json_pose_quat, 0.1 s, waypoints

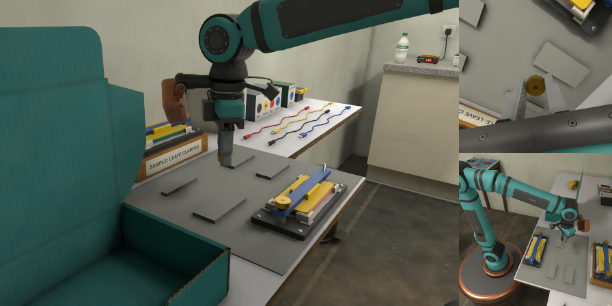R 542 -123 889, 0 0 -100, -41 91 0, 26. Camera 386 539 1160, 20 -91 -36, -97 -23 3
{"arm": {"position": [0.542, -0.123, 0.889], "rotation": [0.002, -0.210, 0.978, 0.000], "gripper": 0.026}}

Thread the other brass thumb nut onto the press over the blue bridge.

{"arm": {"position": [0.489, -0.151, 0.889], "rotation": [0.001, -0.433, 0.901, 0.001], "gripper": 0.015}}
